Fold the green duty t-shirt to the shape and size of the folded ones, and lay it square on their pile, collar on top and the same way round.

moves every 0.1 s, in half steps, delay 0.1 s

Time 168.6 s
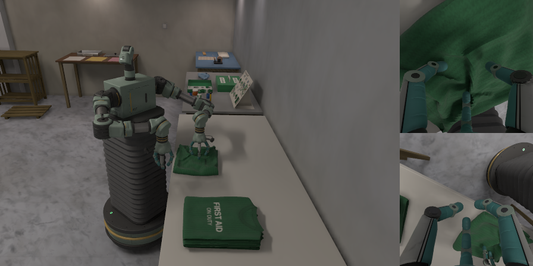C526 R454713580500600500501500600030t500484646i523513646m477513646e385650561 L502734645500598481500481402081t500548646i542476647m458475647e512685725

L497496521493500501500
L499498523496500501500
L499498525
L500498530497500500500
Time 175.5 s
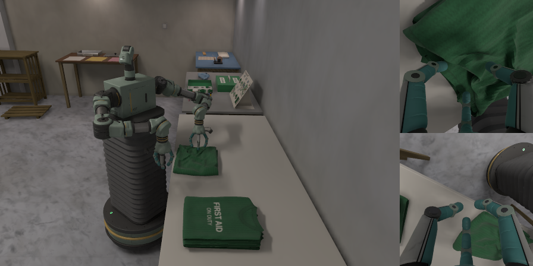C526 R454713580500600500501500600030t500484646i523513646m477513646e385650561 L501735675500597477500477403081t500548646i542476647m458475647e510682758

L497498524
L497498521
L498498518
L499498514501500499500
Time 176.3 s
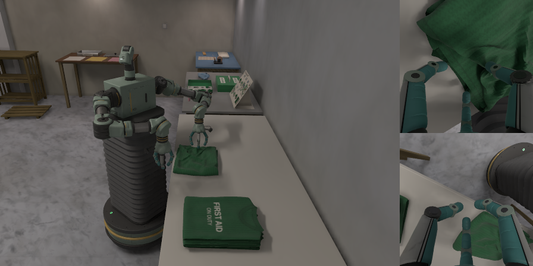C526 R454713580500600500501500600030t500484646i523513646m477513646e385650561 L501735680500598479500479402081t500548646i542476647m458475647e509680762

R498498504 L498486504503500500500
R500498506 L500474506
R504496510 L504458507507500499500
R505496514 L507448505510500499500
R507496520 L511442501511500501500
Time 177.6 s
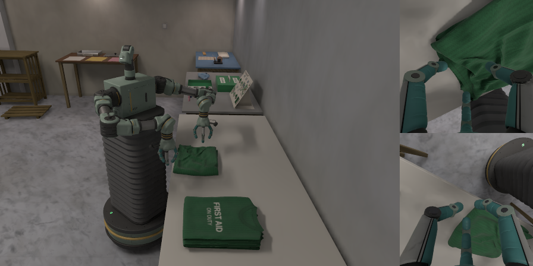C526 R460713591500600500501500600030t500484646i523513646m477513646e395649565 L509716667500600492500492400081t500548646i542476647m458475647e517668738

R522502540 L524478404507500499500
R520502538 L522484408507500499500
R522502537 L521490412
R521504535503500500500 L519496416504500499500
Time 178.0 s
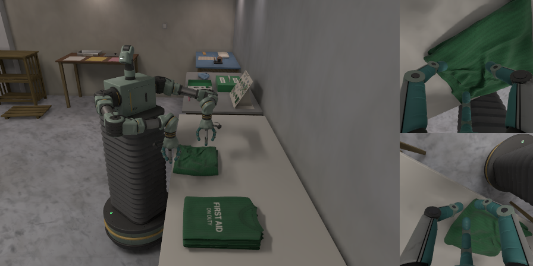C526 R463714597500600500501500600030t500484646i523513646m477513646e400649567 L513713652500600496500496400081t500548646i542476647m458475647e518666721

R521504535 L520500418504500499500
R521508535504500499500 L520502420506500498500
R521508535 L519504419504500499500
R519510534504500499500 L519508419504500499500
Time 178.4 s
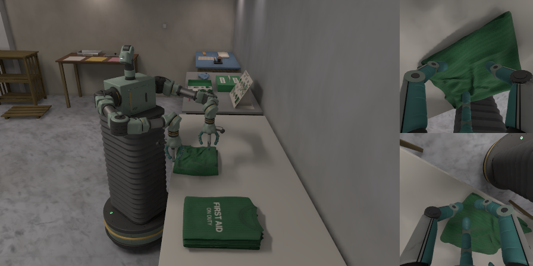C526 R467716602500600502501498600030t500484646i523513646m477513646e405650570 L517714638500600500500500400081t500548646i542476647m458475647e515665707

R519512534 L518510417504500499500
R521512532503500500500 L518514417504500499500
R521514532503500500500 L516518419504500499500
R518512529503500500500 L514520426504500499500
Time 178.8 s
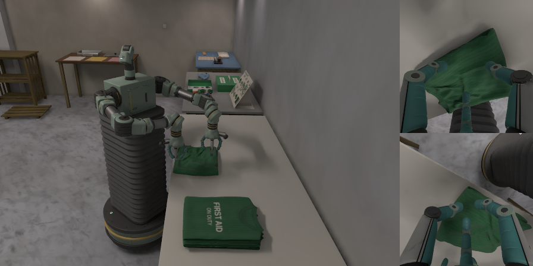C526 R470718608500600503501497600030t500484646i523513646m477513646e409652572 L521716625500600502500502400081t500548646i542476647m458475647e509665691

R517512528 L512520436
R511510522503500500500 L509516450503500497500
R507506517 L505514463
R505502512 L503508479
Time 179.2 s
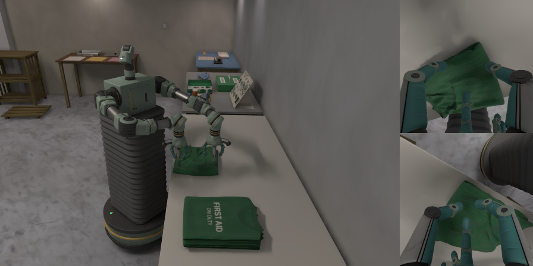C526 R473720612500600505501495600030t500484646i523513646m477513646e412654575 L523720614500600505500505400081t500548646i542476647m458475647e501664678

hold
hold
hold
R499498501
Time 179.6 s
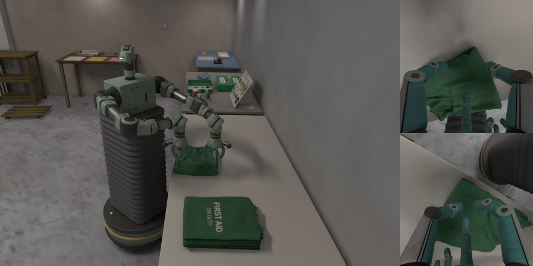C526 R474721613500600505501495600030t500484646i523513646m477513646e413654575 L524721612500600505500505400081t500548646i542476647m458475647e499664676

hold
hold
hold
R497498500 L495496507
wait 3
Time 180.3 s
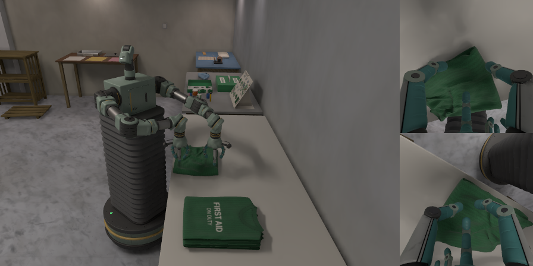C526 R474721612500600505501495600030t500484646i523513646m477513646e412654575 L524721612500600505500505400081t500548646i542476647m458475647e500664676

hold
R497496500 Lt500510501i491505500m508505500
Li489506502m512507502
Li490506503m510506503
Li490506502m511506502
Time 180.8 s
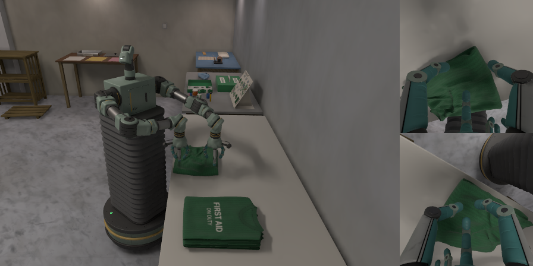C526 R473721612500600505501495600030t500484646i523513646m477513646e412654575 L524721612500600505500505400075t500557647i534480648m465480648e500664676

Lt500500499i487507500m513507500
Li486508499m514508499
Li486508498m514509498
Li489507498m511507498
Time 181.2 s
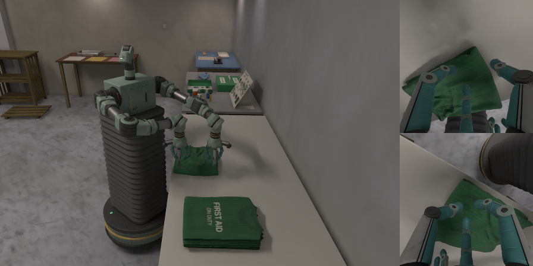C526 R473721612500600505500495600030t500484646i523513646m477513646e412654575 L524721612500600505500505400054t500557646i521488649m479488649e500664676

Li493504498
hold
hold
Rt500489500i491495500m508495500
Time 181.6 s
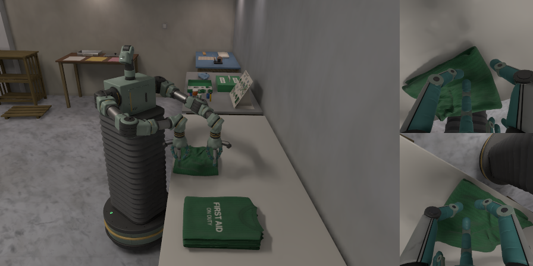C526 R473721612500600505501495600030t500484646i523513646m477513646e412654575 L524721612500600505500505400041t500557646i512493647m488493647e500664676

Rt500480501i490494500m510494500
Rt500477502i490494500m510494500
Rt500474501
Rt500475499
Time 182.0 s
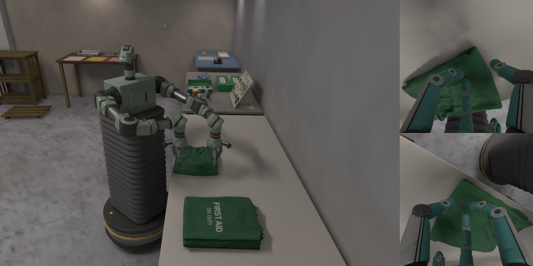C526 R473721612500600505501495600031t500459648i513507647m487508647e412654575 L524721612500600505500505400041t500557646i512493647m488493647e500664676

hold
hold
hold
hold
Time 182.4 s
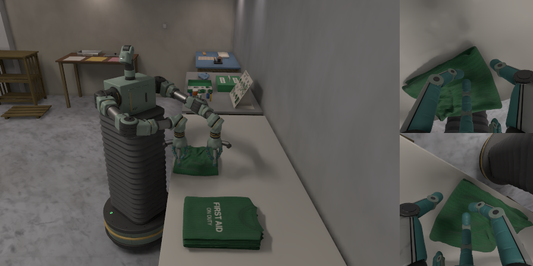C526 R473721612500600505501495600041t500442647i511507647m488507647e412654575 L524721612500600505500505400041t500557646i512493647m488493647e500664676

R497502503 L496500501
R497506503 L494504500
R497512503501500499500 L495510497
R497516500e500528503 L495516494503500500500
R497524500 L493522493
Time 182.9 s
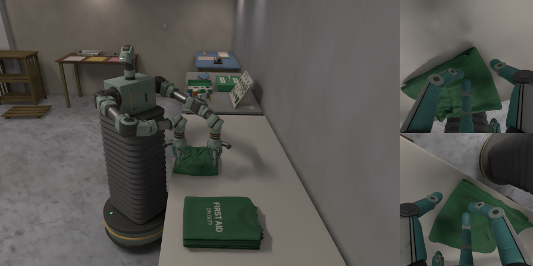C526 R473722612500600506500494600041t500442647i511507647m488507647e412656575 L524722612500600505500505400041t500557646i512493647m488493647e498665675

R497528500503500500500 L492528491503500500500
R497530500 L493530493
R497532500503500500500 L493532493503500500500
R497532503 L495532497
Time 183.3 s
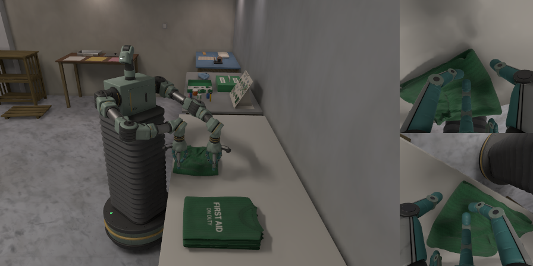C526 R473727612500600507500493600041t500442647i511507647m488507647e411661575 L523727610500600507500507400041t500557646i512493647m488493647e494666671

R497532503503500500500 L493532498
R497532503 L494532502501500499500
R499532501501500499500 L496532504
R499534501 L497532505
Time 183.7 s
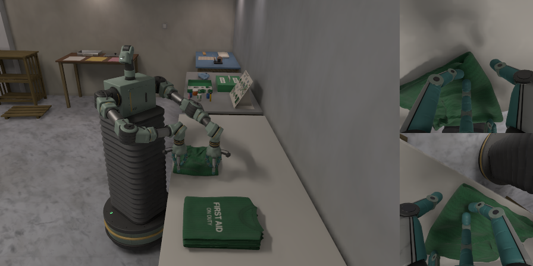C526 R473733612500600509500491600041t500442647i511507647m488507647e411665575 L523733609500600508500508400041t500557646i512493647m488493647e490667667

R499534501 L494530505
R499530501 L494528508
R499526501 L492524509
R499520501 L494518511
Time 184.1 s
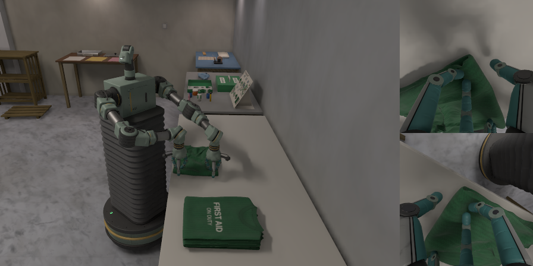C526 R473738612500600509500491600041t500442647i511506646m488507647e410669576 L523738608500600509500509400040t500557646i512493647m488493647e487668664

R500516503 L494514511
R500510503
hold
hold
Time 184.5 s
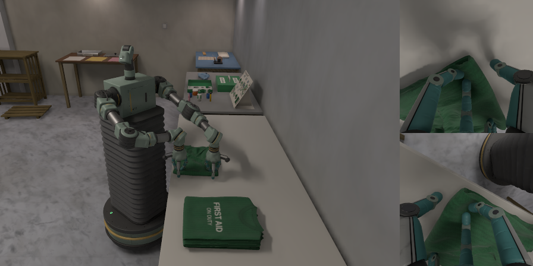C526 R473740612500600509500491600040t500442647i511506646m488506646e410670577 L522740609500600508500508400039t500557646i512493646m489494646e486669664

Lt500486500
Lt500474501
Lt500475500
Lt500483500
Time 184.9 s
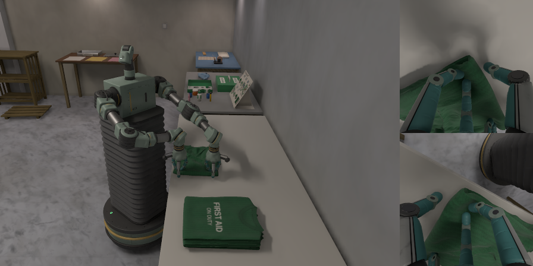C526 R473740612501600509500491600040t500442647i511506646m488506646e410670577 L522740609500600508500508400025t500536647i512493646m489494646e486669664

hold
hold
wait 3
Rt500508500
Rt500527500
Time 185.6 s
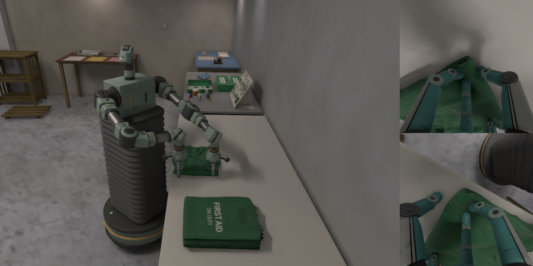C526 R473740612501600509500491600039t500443647i511506646m488506646e410670577 L522740609500600508500508400021t500530647i512493646m489494646e486669664

hold
Rt500520500
hold
hold
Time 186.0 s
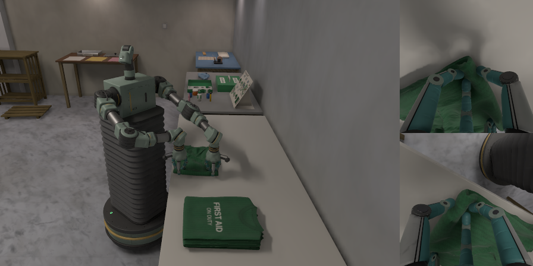C526 R473740612501600509500491600022t500469647i511507646m489507646e410670577 L522740609500600508500508400021t500530647i512493646m489494646e486669664

hold
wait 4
Lt500487499i489507495m510506495
Lt500478496
Lt500478495
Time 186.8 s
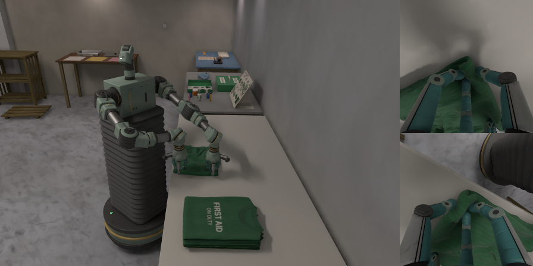C526 R473740612501600509500491600022t500470647i511507646m488507646e410670577 L522740609500600508500508400010t500522647i507496644m493495645e486669664

L497502508t500476492
Lt500475490
hold
hold
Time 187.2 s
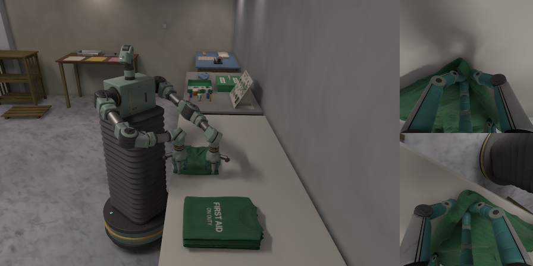C526 R473740612501600509500491600022t500470647i511507646m488507646e410670577 L522740608500600508500508400007t500513647i506493645m494490645e486668663

Lt500481490
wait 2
Rt500514499i490493495m511494495
Rt500522496
Rt500522495
Rt500523492
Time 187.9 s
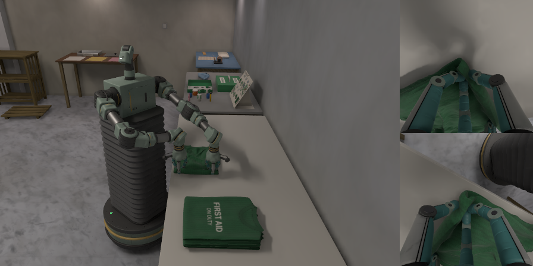C526 R473741612501600509500491600006t500482647i506504644m495504644e410670577 L522740608500600508500508400007t500513647i506493645m494490645e486668663

Rt500523491
hold
hold
hold
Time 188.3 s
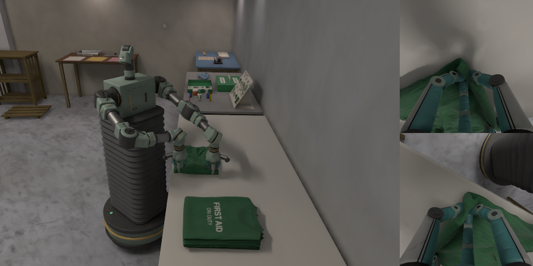C526 R473740612501600509501491600006t500488647i506509645m495508645e410670577 L522740608500600508500508400007t500513647i506493645m494490645e486668663

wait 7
R498496504 L498500510
R498492504 L498494510
R497484505 L499488511
R498478507499500501500 L499480511
R498470507 L499472511497500500500
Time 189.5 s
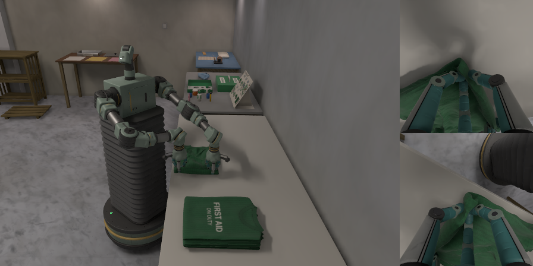C526 R473739612500600509500491600005t500489647i506509645m495509645e410669576 L523739608500600508500508400006t500512647i506492645m494490645e487668664

R498464507497500500500 L498464513e525510526
R498460507497500500500 L496460514
R500460508 L496458514497500500500
R500460508497500500500 L498458513497500500500
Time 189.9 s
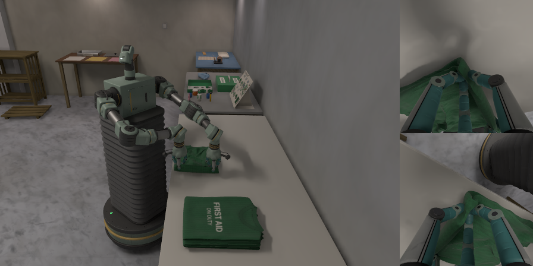C526 R473734613500600507500493600005t500489647i506509645m495509645e411665576 L523734609500600507500507400005t500512647i506492645m495490645e492670669

R500460508497500500500 L499458514
R498460510 L499458514497500500500
R499460511496500501500 L499458514497500500500
R499460511 L499458514497500500500
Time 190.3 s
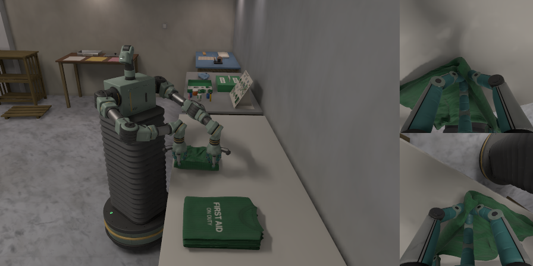C526 R473728614500600506501494600005t500489647i506509645m495509645e412660576 L523728611500600506500506400005t500511647i506492645m495490645e495670673

R499460511496500501500 L499460514496500501500
R499460511 L499460514
R501462513497500500500 L498460515497500500500
R501460513497500500500 L498460515497500500500
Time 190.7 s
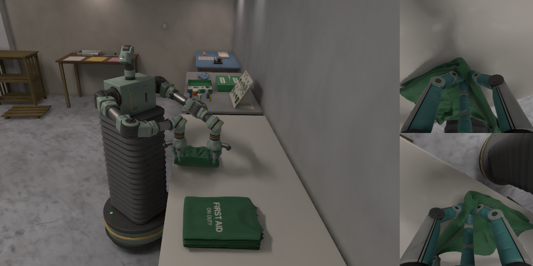C526 R473722615500600504501496600005t500489647i506509645m495509645e414655576 L524722612500600504500504400005t500511647i506492645m495490645e499669677

R499462514497500500500 L498460515497500500500
R501460513497500500500 L501460516497500500500
R499462514497500500500 L498460515
R501460516497500500500 L499460517497500500500
